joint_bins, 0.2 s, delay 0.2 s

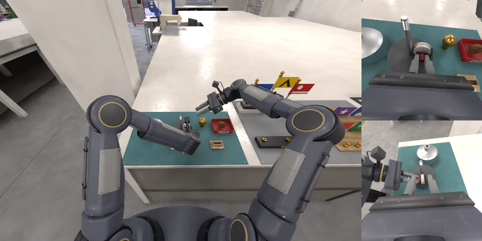R joints 15 41 25 69 18 72 88, 572 -95 215, -1 80 -60, 100 1 0, 30. L joints -22 49 21 109 65 -58 122, 538 -36 99, 82 1 -58, 1 -100 0, 14. Torso joints 553. Base. Head 0 45. Camera 55 -1 665, 71 0 -71, 0 -100 0

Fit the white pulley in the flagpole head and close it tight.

128 128 128 128 128 128 128 70 128 128 128 128 129 129 127 69 128 128 128 128 128 128
